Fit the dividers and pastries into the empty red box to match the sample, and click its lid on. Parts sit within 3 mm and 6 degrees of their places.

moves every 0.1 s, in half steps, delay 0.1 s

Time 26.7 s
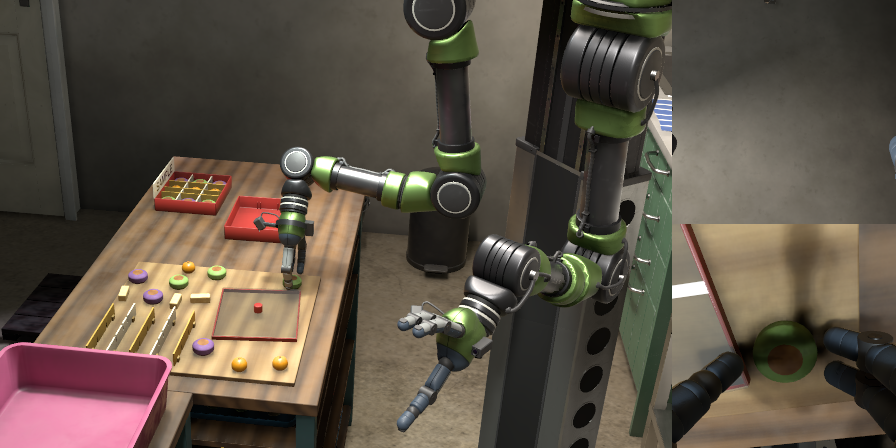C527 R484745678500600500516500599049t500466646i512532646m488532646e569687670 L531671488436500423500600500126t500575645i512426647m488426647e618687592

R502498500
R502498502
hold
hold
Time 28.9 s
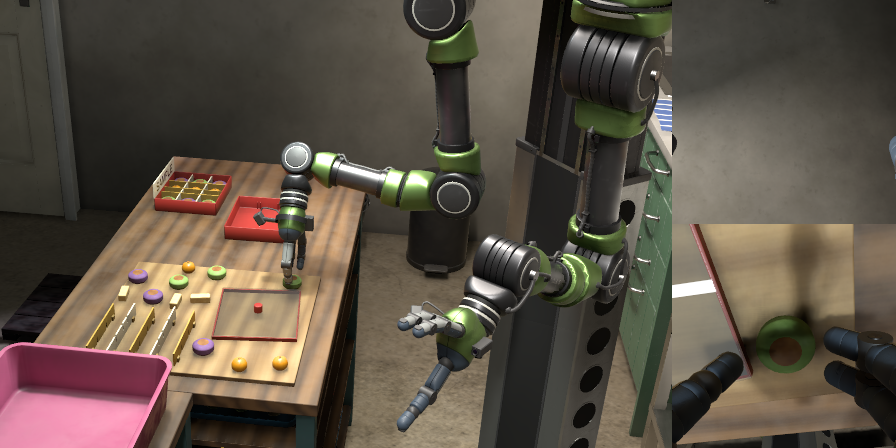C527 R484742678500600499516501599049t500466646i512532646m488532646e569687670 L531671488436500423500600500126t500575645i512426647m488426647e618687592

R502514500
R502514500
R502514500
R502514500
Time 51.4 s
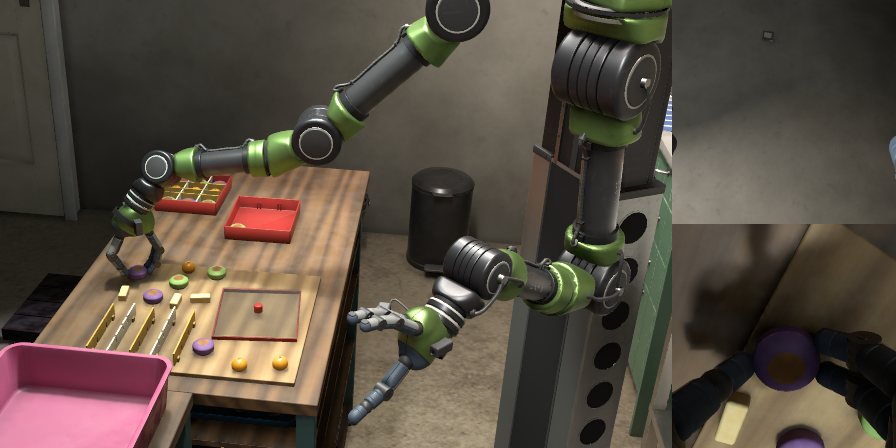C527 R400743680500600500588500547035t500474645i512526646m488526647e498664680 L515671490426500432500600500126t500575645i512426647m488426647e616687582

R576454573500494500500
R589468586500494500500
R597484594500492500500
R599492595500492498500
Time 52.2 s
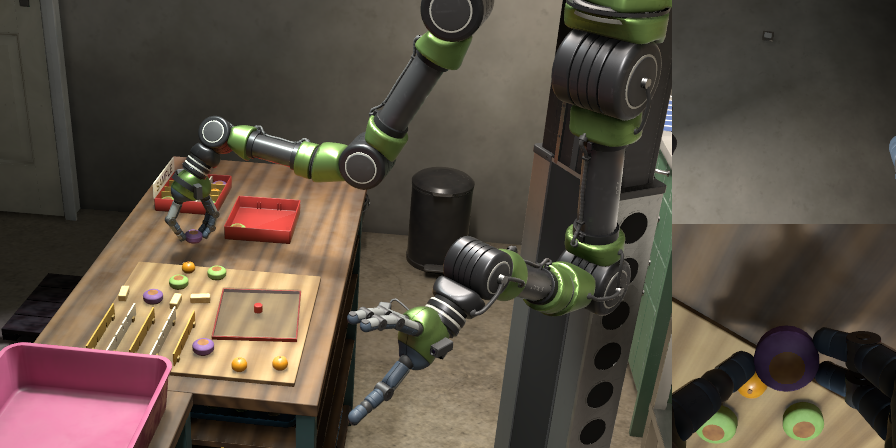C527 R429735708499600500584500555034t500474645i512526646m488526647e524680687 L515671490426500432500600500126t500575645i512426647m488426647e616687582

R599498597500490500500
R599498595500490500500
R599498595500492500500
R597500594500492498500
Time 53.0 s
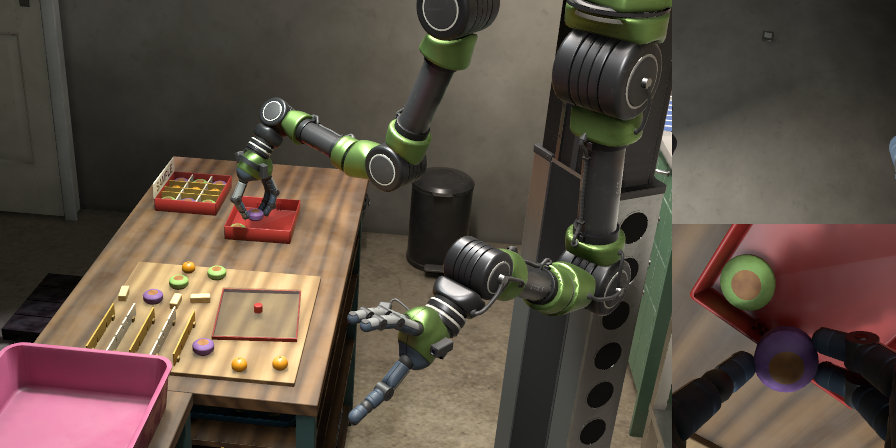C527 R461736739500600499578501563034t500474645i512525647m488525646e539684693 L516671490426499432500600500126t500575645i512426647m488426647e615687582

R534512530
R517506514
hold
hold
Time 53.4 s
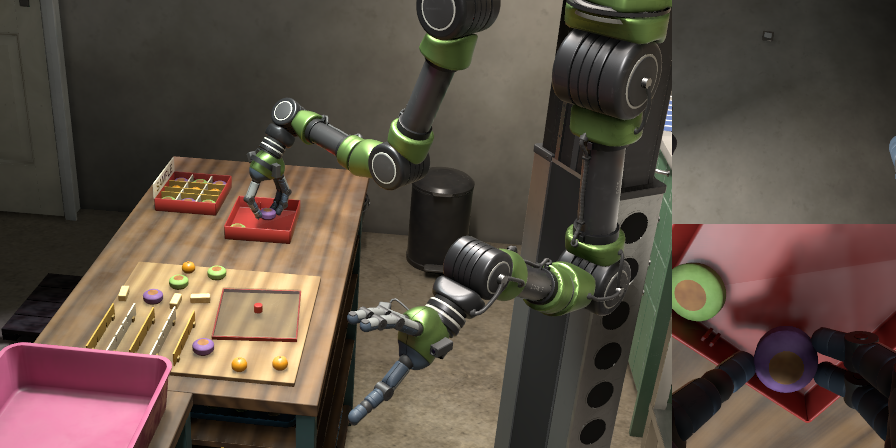C527 R466738744500600499577500564033t500474645i512525647m488525646e540684694 L515671490426500432500600500126t500575645i512426647m488426647e615687582

hold
R502510500
R502522500
R502532500
R502536500
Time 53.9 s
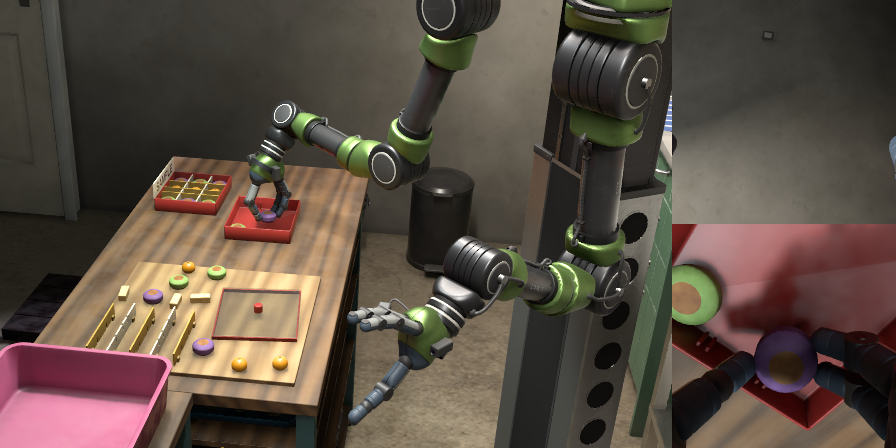C527 R466741744501600500577500564033t500474645i512525647m488525646e540684694 L515671490426500432500600500126t500575645i512426647m488426647e615687582

R502534498
R502530498
R502522498
R502514500502500502500
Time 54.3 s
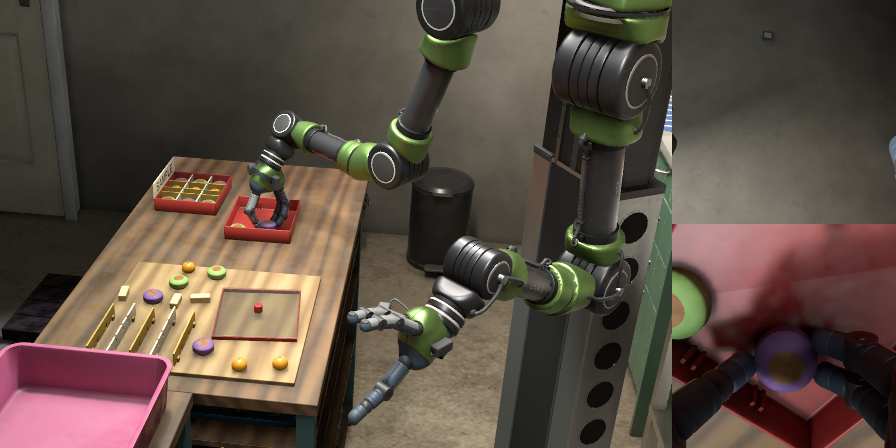C527 R466746744501600500577500564033t500474645i512525647m488525646e540684695 L515671490426500432500600500126t500575645i512426647m488426647e615687582

hold
hold
hold
hold
R502498498t500501500i500499500m500499500
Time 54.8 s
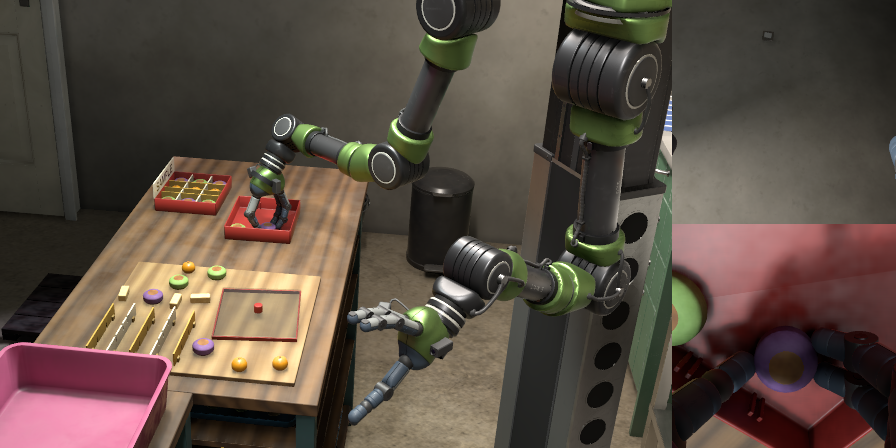C527 R466748744500600500577500564033t500474645i512525647m488525646e540684695 L515671490426500432500600500126t500575645i512426647m488426647e615687582

Rt500501500i500499500m500499500
Rt500498500i500502500m500502500
Rt500497500i500503500m500503500
Rt500496500i500504500m500504500
Ri500504500m500502500
Rm500502500
hold
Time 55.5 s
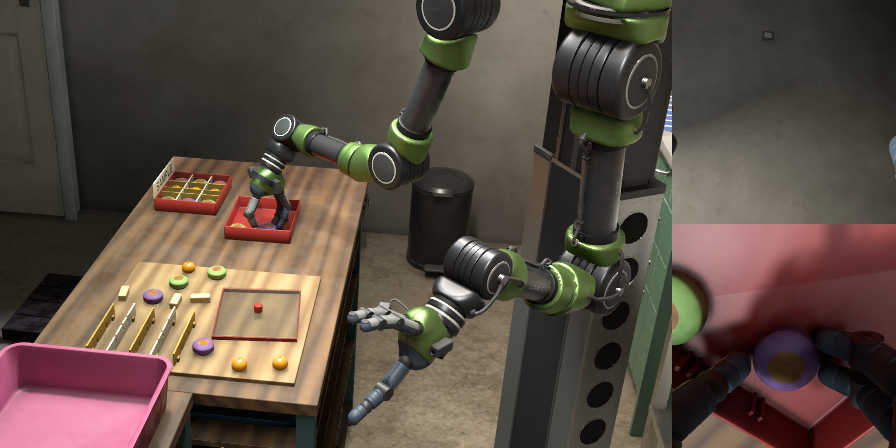C527 R466748744500600500577500564041t500470645i512529647m488528646e540684694 L515671490426500432500600500126t500575645i512426647m488426647e615687582

R504496501495500505500
R504492501486500515500
R505488503478500526500
R507488504474500531500
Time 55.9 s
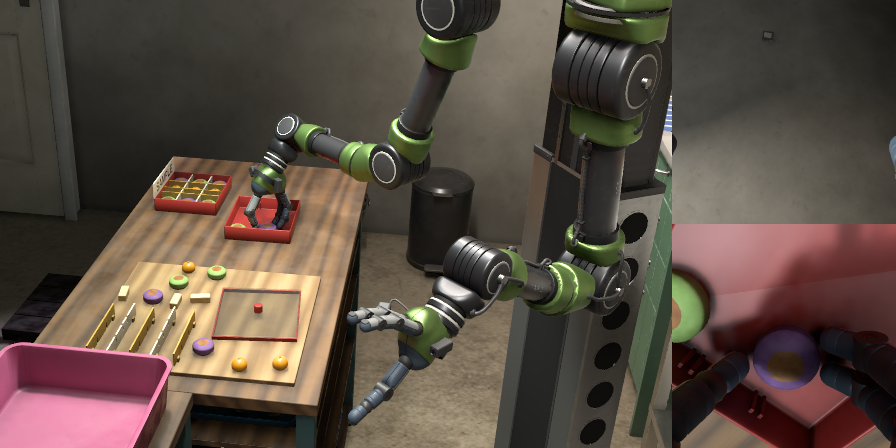C527 R466748744495600496577507564043t500470645i512530647m488529646e541684695 L515671490426500432500600500126t500575645i512426647m488426647e615687582

R506488501472500533500
R502488498472500533500
R497488495472500533500
R494488492474500533500
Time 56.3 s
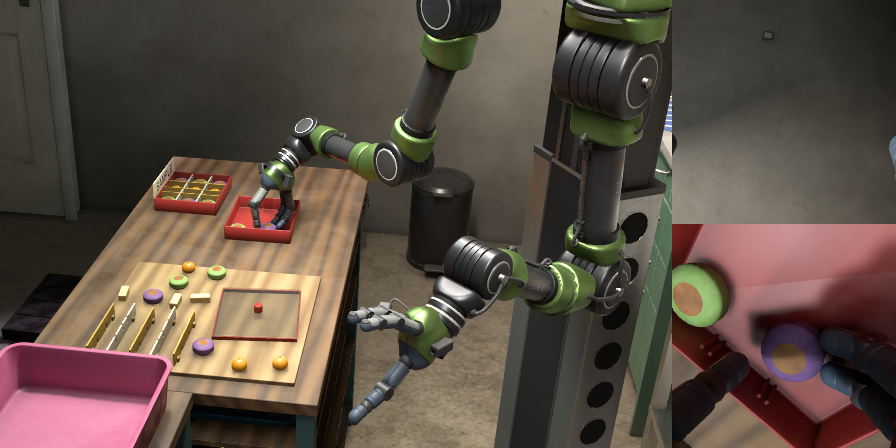C527 R466746744476595480573531561043t500470645i512530647m488529646e543684697 L516671490426499432500600500126t500575645i512426647m488426647e615687582

R490490490477500528500
R487494487
R487496487
R489498487
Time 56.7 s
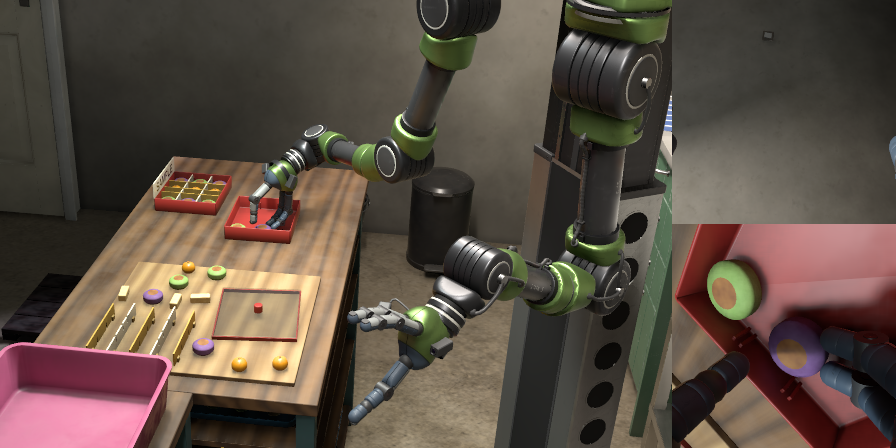C527 R464745743463588470568548556043t500470645i512530647m488529646e543683700 L516671490426499432500600500126t500575645i512426647m488426647e615687582

hold
R497498495
hold
hold
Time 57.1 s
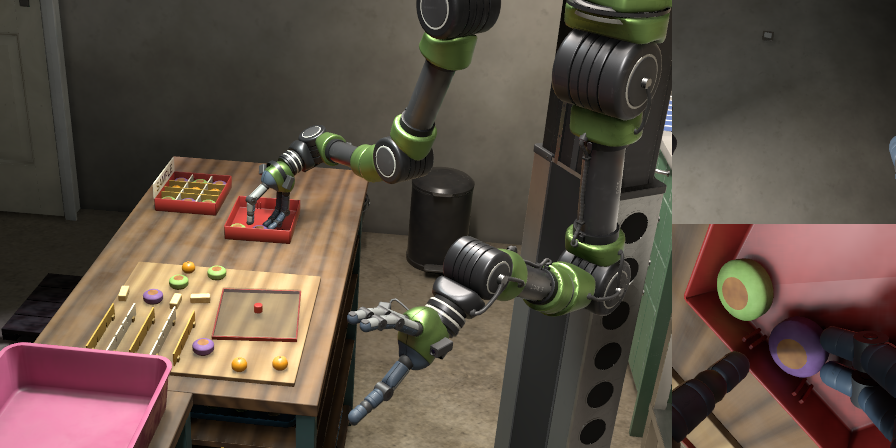C527 R462745741463588469568548556043t500470645i512530647m488529646e543683700 L515671490426500432500600500126t500575645i512426647m488426647e615687582

R502498498
hold
R502494498
R504474501
R503454497500498500500
R494444464503490497500
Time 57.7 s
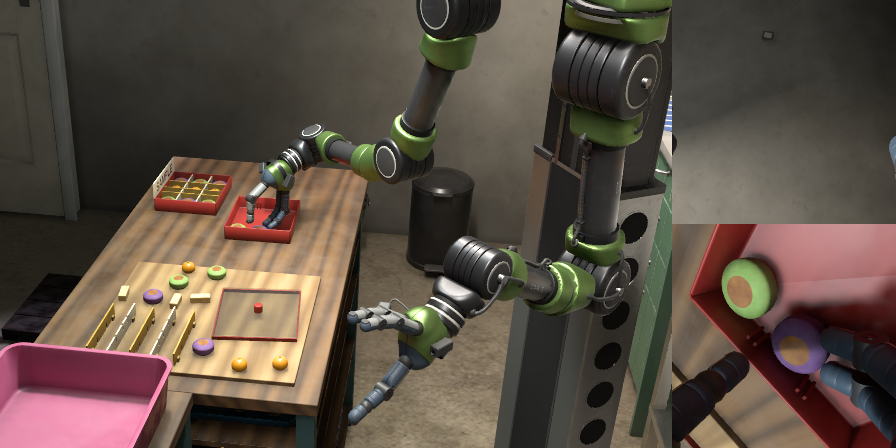C527 R462743741463588469567548556043t500470645i512530647m488529646e543683699 L515671490426500432500600500126t500575645i512426647m488426647e615687582

R481448424508482494500
R468462390510470490500
R463476375513464487500
R461488374515460487500
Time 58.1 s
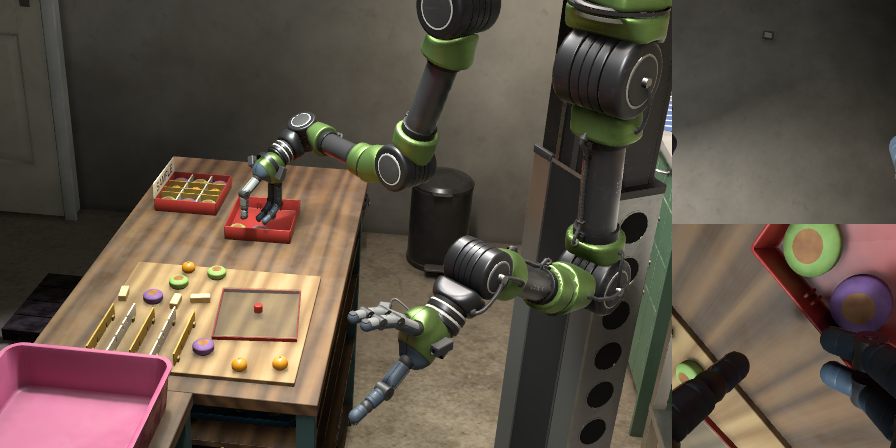C527 R458735728470590469562543566043t500470645i512530647m488529646e544685694 L516671490427499432500600500126t500575645i512426647m488426647e615687582

R465494377517458488500
R465496383519456490500
R467496386519456490500
R468496388518456492500
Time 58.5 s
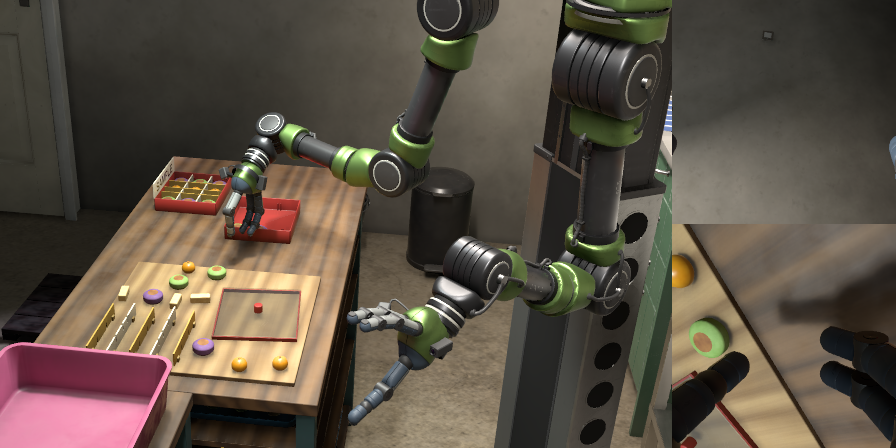C527 R452734708485595474546530583043t500470645i512530647m488529646e540685689 L515671490427500432500600500126t500575645i512426647m488426647e615687582

R468496388520458492500
R468498388520456494500
R467498386522456495500
R466500379521456497500
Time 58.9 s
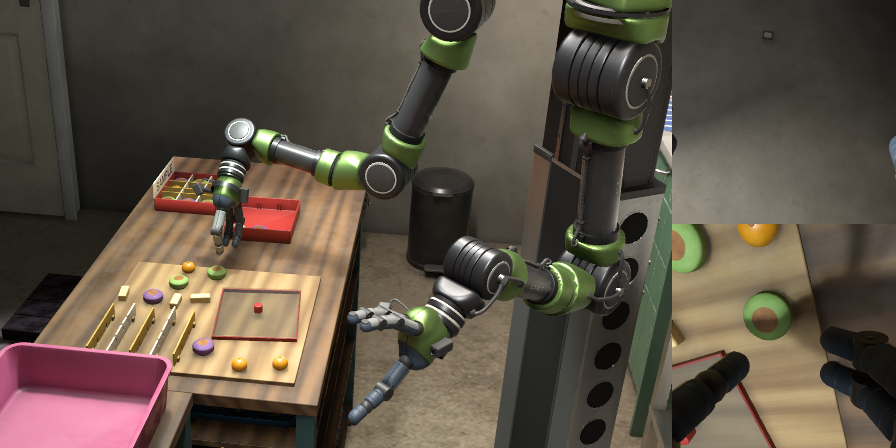C527 R446734689495599483524517595043t500470645i512530647m488529646e535684684 L515671490427500432500600500126t500575645i512426647m488426647e615687582

R465504375521458497500
R466514379518464500500
R469524392514468501500
R480534419510476500500
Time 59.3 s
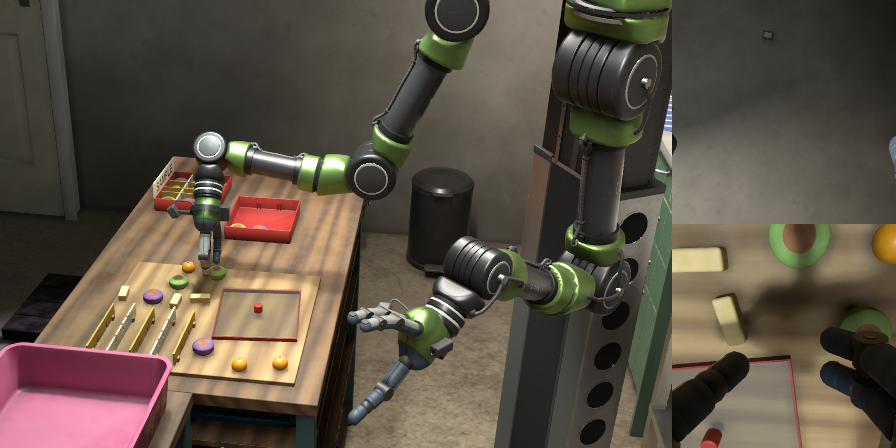C527 R440736668500600496501504600043t500470645i512530647m488529646e526682679 L515671490427500432500600500126t500575645i512426647m488426647e615687582

R487538448508484502500
R496530472
R498514489502496502500
R500502498
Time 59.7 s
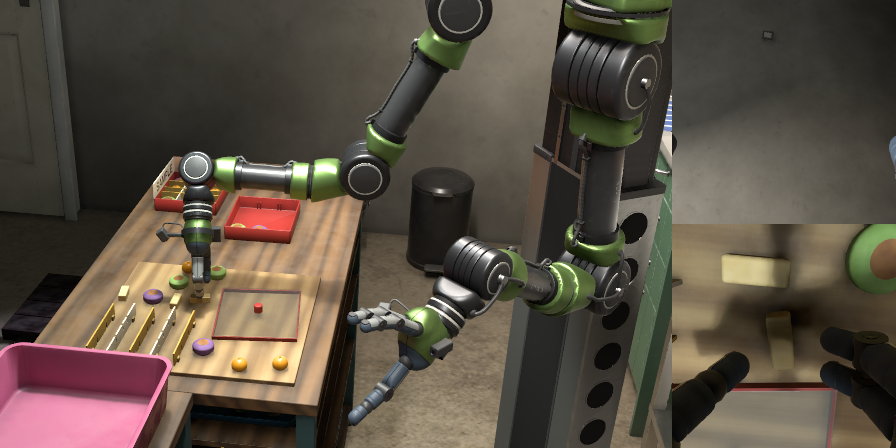C527 R437742660500600500492500600043t500470645i512530647m488529646e522680675 L515671490427500432500600500126t500575645i512426647m488426647e616687582

hold
hold
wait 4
Rt500505500i500494499m500495500
R502500500
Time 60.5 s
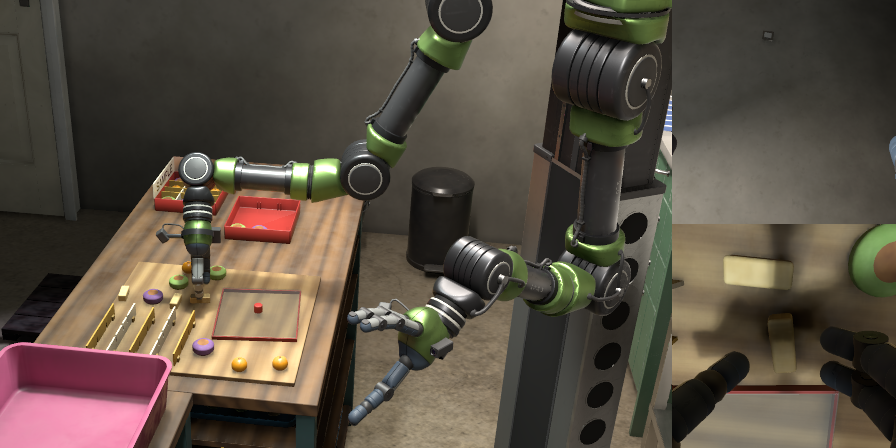C527 R437742659500600500491500600043t500470645i512530647m488529646e522680674 L516671490426500432500600500126t500575645i512426647m488426647e616687582

hold
Rt500504500i500496500m500496500
Rt500508498i500495499m500495499
Rt500502500i500498500m500498500
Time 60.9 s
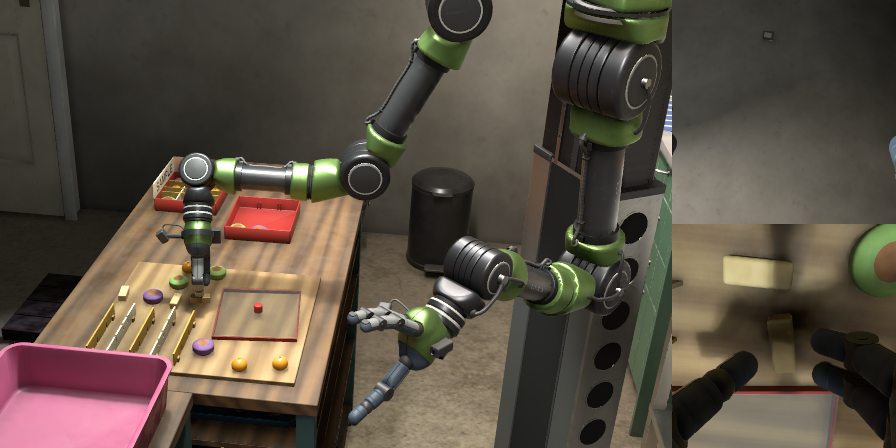C527 R437742659500600500491500600031t500476645i512524646m488524646e522680674 L516671490426500432500600500126t500575645i512426647m488426647e616687582

Rt500507498i500494499m500494499
Rt500497501i500500501m500500501
R502500500
R500504500
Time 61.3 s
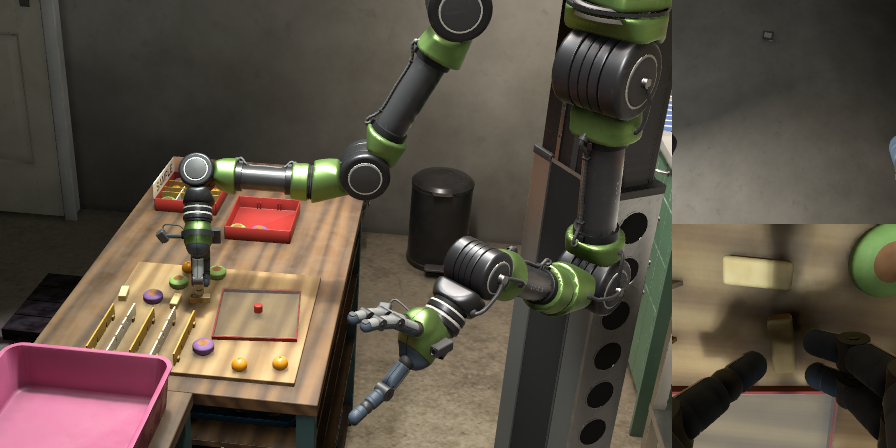C527 R437742660500600500491500600024t500480644i512520646m488520646e522680674 L516671490426500432500600500126t500575645i512426647m488426647e616687582

R500510500
R500512500
R502512498
R502512498
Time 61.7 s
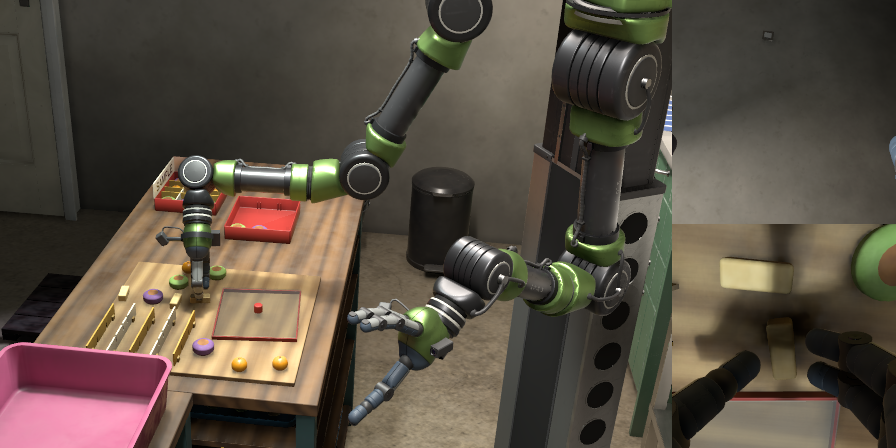C527 R437744659500600500491500600028t500477645i512521647m488521647e522680674 L516671490426500432500600500126t500575645i512426647m488426647e616687582

R502512498
R502512500
R502512500500500500500
hold
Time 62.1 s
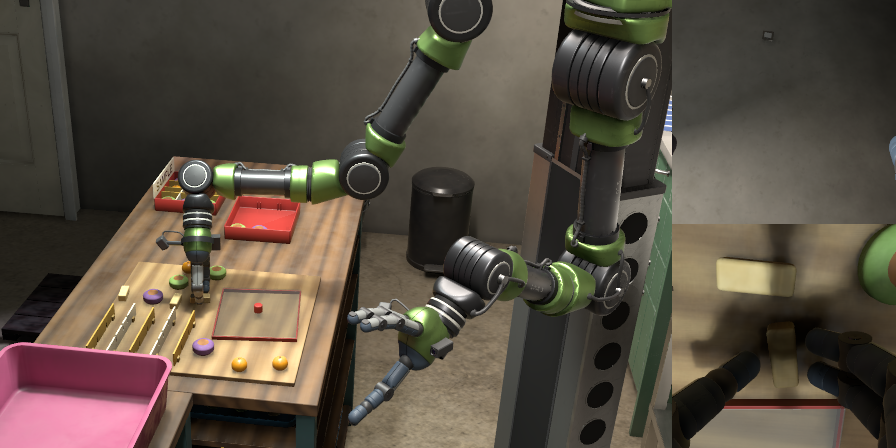C527 R437746659500600500491500600028t500477645i512521647m488521647e521680674 L516671490426500432500600500126t500575645i512426647m488426647e616687582

R502504500
R502500500
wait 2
Rt500504500i500495500m500495500
hold
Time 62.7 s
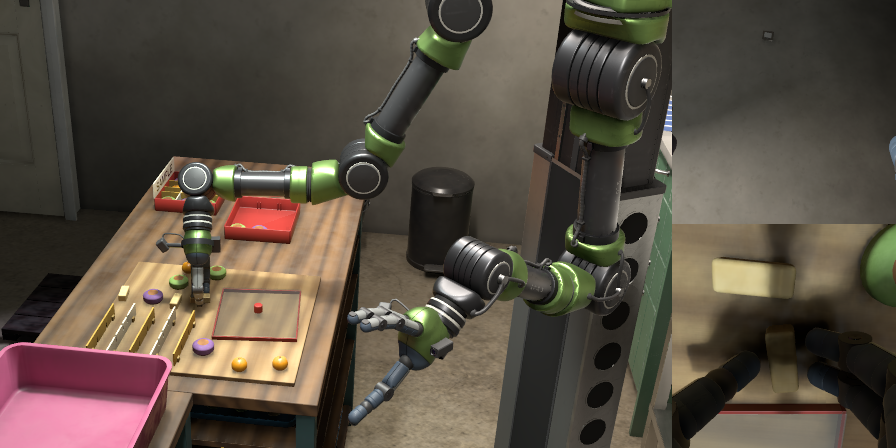C527 R437747659500600500491500600028t500477645i512521647m488521647e521680674 L516671490426500432500600500126t500575645i512426647m488426647e616687582

Rt500504500i500495500m500494500
Rt500504500i500495500m500494500
Rt500504500i500495500m500494500
Rt500504500i500495500m500494500
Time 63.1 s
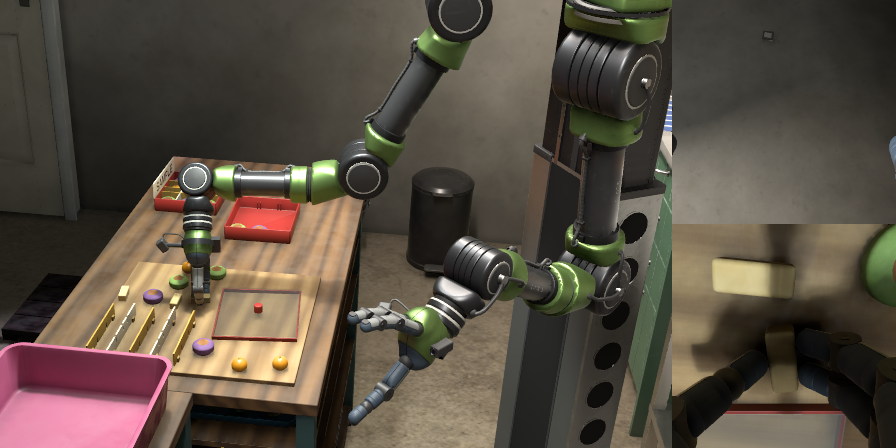C527 R437747659500600500491500600016t500482645i512515647m488515647e521680674 L516671490426500432500600500126t500575645i512426647m488426647e616687582

Rt500501500i500499500m500499500
Rt500503499i500497499m500497499
R502490500500498500500m500497498
R502466502500496500500t500504498i500496498m500496498
R494446517501488504500t500504499
